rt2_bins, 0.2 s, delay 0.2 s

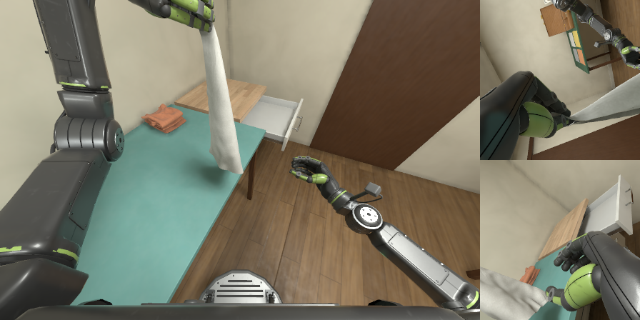R 439 -182 996, 37 93 -1, 93 -37 0, 33, tips 15 23 124, 21 71 126, 4 71 125, -12 71 121, -27 73 109. L 493 66 1352, 50 -76 -42, 83 55 -1, 0, tips 13 -41 124, 21 -49 125, 4 -51 127, -13 -47 122, -28 -49 109. Base. Head 0 48. Camera 101 -1 1402, 67 0 -74, 0 -100 0

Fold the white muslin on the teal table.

0 123 120 113 125 130 128 168 128 128 128 128 128 128 128 128 128 128 128 128 128 128 128 120 111 124 137 135 130 255 128 128 128 128 128 128 128 128 128 128 128 128 128 128 128 128 128 128 128 128
